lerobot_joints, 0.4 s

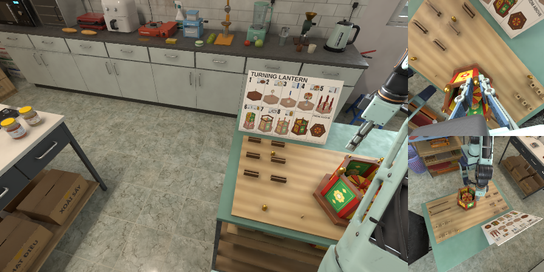R joints 19 36 -6 79 4 65 -85, 559 -218 233, 1 0 -100, 87 -50 1, 17. Torso joints 402. Base. Camera -2 155 720, 68 17 -71, 25 -97 0
{"j1.pos": 18.7, "j2.pos": 35.9, "j3.pos": -5.9, "j4.pos": 79.1, "j5.pos": 4.0, "j6.pos": 64.6, "j7.pos": -85.1, "grip.pos": 12, "t1.pos": 401.6, "forward.pos": 0.0, "left.pos": 0.0, "turn_left.pos": 0.0}

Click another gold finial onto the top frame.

{"j1.pos": 19.8, "j2.pos": 36.1, "j3.pos": -5.9, "j4.pos": 80.9, "j5.pos": 4.0, "j6.pos": 63.2, "j7.pos": -86.3, "grip.pos": 6, "t1.pos": 401.5, "forward.pos": 0.0, "left.pos": 0.0, "turn_left.pos": 0.0}
